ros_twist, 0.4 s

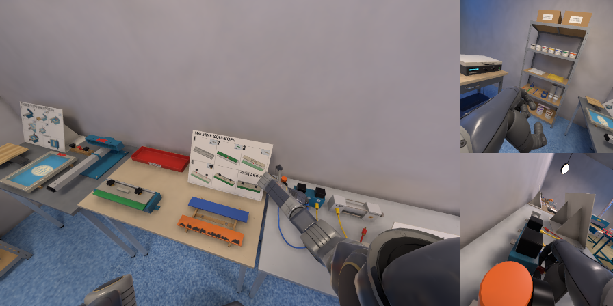R 457 -456 25, 6 -37 -93, -62 -74 25, 1, tips 15 36 105, 18 58 107, 7 45 63, -10 43 56, -22 42 50. L 235 605 341, 77 31 -56, 20 -95 -25, 15, tips 17 -26 106, 17 -68 107, 6 -44 74, -10 -40 66, -21 -39 59. Base. Camera 106 -15 752, 72 -19 -66, -25 -97 0

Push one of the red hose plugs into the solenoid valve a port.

right_twist: {linear: {x: -0.025, y: 0.015, z: -0.001}, angular: {x: 0.00, y: 0.00, z: 0.00}}
right_gripper: {position: 0.000}
right_thumb: {thumb_x: 0.000, thumb_y: 0.000, thumb_z: 0.000}
right_index: {index_x: 0.000, index_y: 0.000, index_z: 0.000}
right_middle: {middle_x: 0.000, middle_y: 0.000, middle_z: 0.000}
right_ring: {ring_x: 0.000, ring_y: 0.000, ring_z: 0.000}
right_little: {little_x: 0.000, little_y: 0.000, little_z: 0.000}
left_twist: {linear: {x: 0.001, y: -0.001, z: 0.000}, angular: {x: 0.00, y: 0.00, z: 0.00}}
left_gripper: {position: 0.015}
left_thumb: {thumb_x: 0.000, thumb_y: 0.000, thumb_z: 0.000}
left_index: {index_x: 0.000, index_y: 0.000, index_z: 0.000}
left_middle: {middle_x: 0.000, middle_y: 0.000, middle_z: 0.000}
left_ring: {ring_x: 0.000, ring_y: 0.000, ring_z: 0.000}
left_little: {little_x: 0.000, little_y: 0.000, little_z: 0.000}
cmd_vel: {linear: {x: 0.001, y: 0.000}, angular: {z: 0.001}}
